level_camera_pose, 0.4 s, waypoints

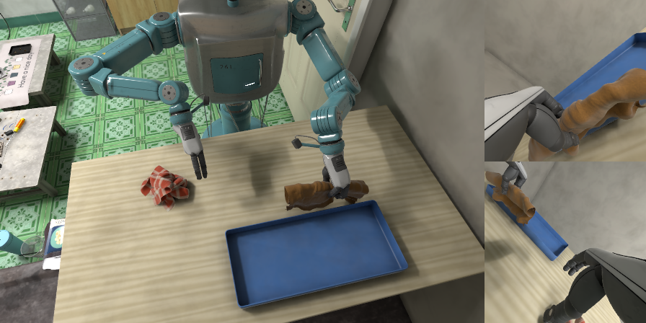R -145 745 475, 5 99 -16, 30 -17 -94, 78, tips 15 0 124, 21 93 125, 4 93 125. L 247 768 384, 5 99 -11, -38 12 92, 12, tips 13 -22 125, 20 -48 125, 5 -50 124. Base. Camera 877, -2 84 54, 100 2 0
R464686369505599484530483406078t500500500i500500500m500500500 L562692346505599489462512592012t500500500i500500500m500500500 B500500500

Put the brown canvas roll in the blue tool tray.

L567695333508598484459517590000t504474493i500515493m499504498
